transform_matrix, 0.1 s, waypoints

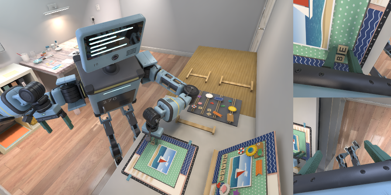R 302 -338 246, 22 13 -97, -48 -85 -22, 110. L 444 80 22, 0 -1 -100, -83 -56 0, 29. Base. Camera 958 -168 819, -71 32 -63, 46 89 -7
right matrix: 0.850 -0.482 0.215 0.302 -0.513 -0.849 0.126 -0.338 0.122 -0.218 -0.968 0.246; gripper: 0.110
left matrix: 0.564 -0.826 -0.002 0.444 -0.826 -0.564 -0.006 0.080 0.004 0.004 -1.000 0.022; gripper: 0.029
base: 0.000 0.000 0.000

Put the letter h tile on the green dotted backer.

right matrix: 0.857 -0.467 0.217 0.302 -0.500 -0.856 0.130 -0.338 0.126 -0.220 -0.967 0.246
left matrix: 0.564 -0.826 -0.002 0.443 -0.826 -0.564 -0.005 0.085 0.004 0.004 -1.000 0.046
